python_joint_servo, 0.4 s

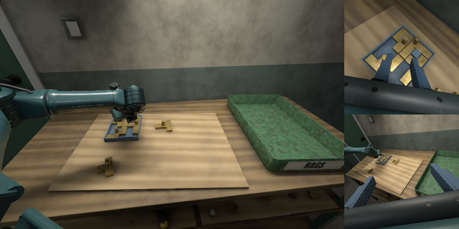R joints 81 81 -46 96 -38 69 -38, 447 -311 411, 43 85 -30, 89 -46 -4, 110. L joints 90 63 -97 109 -135 97 107, 499 420 106, 34 61 -71, 87 -49 0, 35. Torso joints 361. Base. Head 23 35. Camera 110 35 467, 76 33 -57, 39 -92 0
right.servo_j([1.409, 1.408, -0.801, 1.670, -0.669, 1.212, -0.666])
right.gripper.move(0.110)
left.servo_j([1.563, 1.096, -1.699, 1.909, -2.359, 1.693, 1.873])
left.gripper.move(0.035)
torso.move(0.361)
base.move(0.000, 0.000, 0.000)
head.move(0.406, 0.602)

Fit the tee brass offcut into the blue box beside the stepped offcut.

left.servo_j([1.532, 0.897, -1.701, 1.862, -2.468, 1.630, 1.821])
head.move(0.404, 0.602)
